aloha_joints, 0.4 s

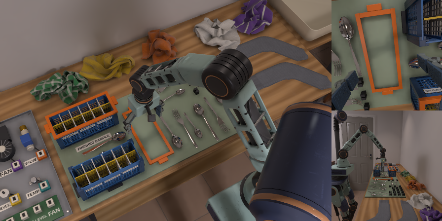R joints -22 34 2 105 0 41 16, 482 192 969, 1 2 -100, -12 99 2, 124. Torso joints 432. Base. Camera -107 456 2134, 44 -27 -86, -49 -87 2
[-0.376, 0.587, 0.027, 1.827, -0.007, 0.710, 0.284, 0.90, 0.432, 0.000, 0.000, 0.000]

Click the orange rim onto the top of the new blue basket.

[-0.377, 0.660, -0.012, 1.815, 0.012, 0.663, 0.367, 0.90, 0.432, 0.000, 0.000, 0.000]
